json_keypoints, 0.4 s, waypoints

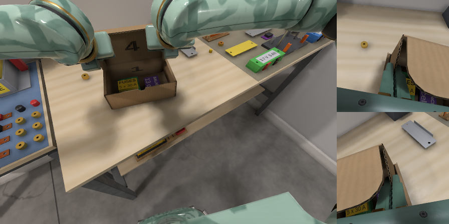R 609 -98 159, 72 -3 -69, -7 -100 -2, 2. L 603 102 160, 73 5 -68, 7 -100 1, 2. Base. Camera 205 -16 409, 55 -13 -82, -22 -98 0
{"right": {"points": [522.5, -94.1, 241.8, 610.0, -87.1, 159.1, 608.4, -109.2, 158.6]}, "left": {"points": [515.3, 96.6, 242.4, 603.6, 91.0, 160.5, 602.0, 113.0, 160.3]}, "base": [0.0, 0.0, 0.000]}

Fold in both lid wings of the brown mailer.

{"right": {"points": [484.8, -89.5, 189.9, 590.2, -84.3, 132.0, 589.0, -104.3, 131.5]}, "left": {"points": [477.0, 94.3, 189.1, 582.7, 87.1, 132.0, 581.9, 107.1, 131.3]}, "base": [0.0, 0.1, 0.000]}
